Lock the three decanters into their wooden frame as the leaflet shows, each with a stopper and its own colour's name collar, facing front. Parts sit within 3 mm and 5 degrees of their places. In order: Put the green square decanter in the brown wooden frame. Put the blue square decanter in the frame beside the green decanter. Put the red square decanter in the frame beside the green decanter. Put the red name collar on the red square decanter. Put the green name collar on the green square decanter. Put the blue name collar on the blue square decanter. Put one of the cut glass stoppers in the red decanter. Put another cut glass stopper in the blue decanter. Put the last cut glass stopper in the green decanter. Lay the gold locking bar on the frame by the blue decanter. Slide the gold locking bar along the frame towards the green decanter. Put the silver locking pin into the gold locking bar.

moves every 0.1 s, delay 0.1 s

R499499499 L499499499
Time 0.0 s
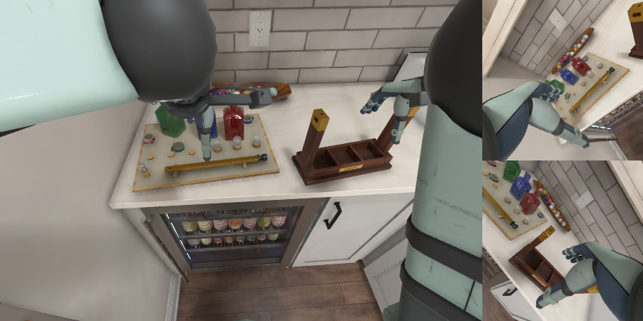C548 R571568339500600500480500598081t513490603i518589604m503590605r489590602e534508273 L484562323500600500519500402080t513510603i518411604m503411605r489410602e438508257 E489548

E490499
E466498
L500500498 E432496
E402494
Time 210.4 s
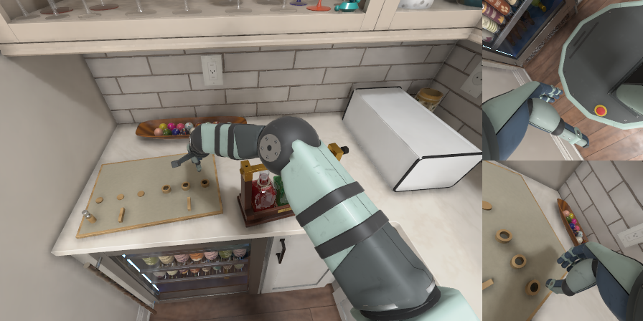C545 R460633378499600500455500589034t513516605i517562606m504563605r490563603e515553310 L454770211516580442522440423080t513510603i518411604m503411605r489410602e444648231 E485545

B494550568
B494550568
B495546564
B496540555
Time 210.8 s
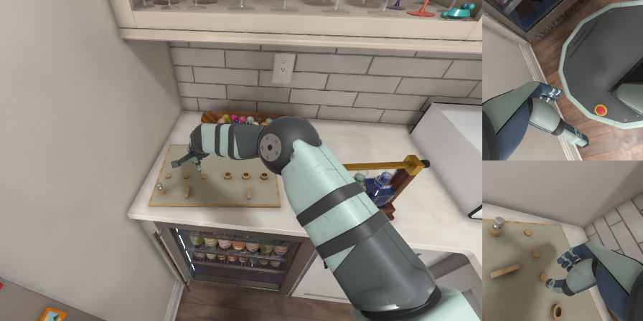C545 R462632379500600500455500589034t513516605i517562606m504563605r490563603e519553311 L457770212516580442521440423080t513510603i518411604m503411605r489410602e448648232 E485545

B497530542
B498519526
B499507511
hold
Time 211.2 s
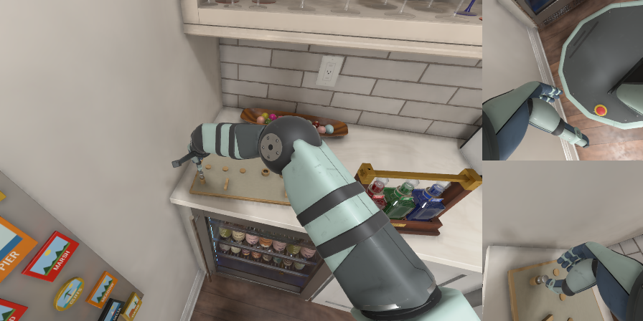C545 R463632379500600500455500589034t513516605i517562606m504563605r490563603e521553312 L458770213516580442521440423080t513510603i518411604m503411605r489410602e449648233 E485545

hold
hold
hold
hold
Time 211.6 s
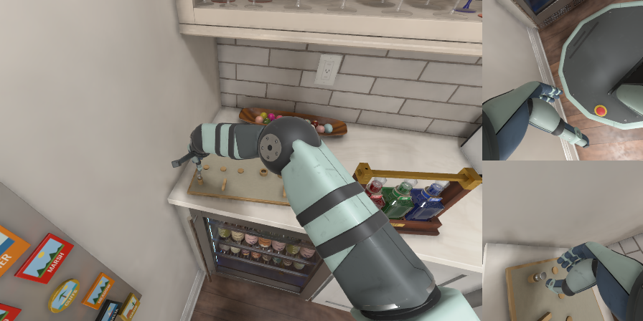C545 R461632379500600500455500589034t513516605i517562606m504563605r490563603e517553311 L456770212516580442522440423080t513510603i518411604m503411605r489410602e446648232 E485545

hold
hold
hold
R502504499
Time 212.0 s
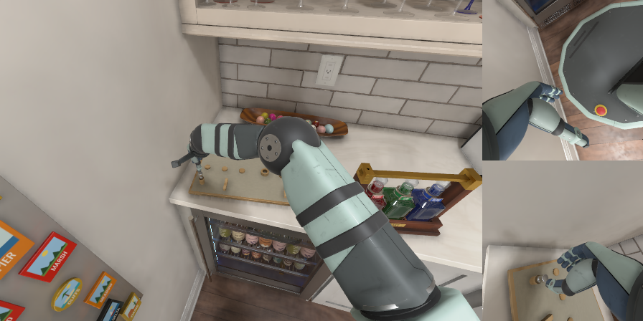C545 R461632379500600500455500589034t513516605i517562606m504563605r490563603e518553311 L456770212516580442521440423080t513510603i518411604m503411605r489410602e446648232 E485545

R502509499
R502514498
R503517498499499500500
R502516499
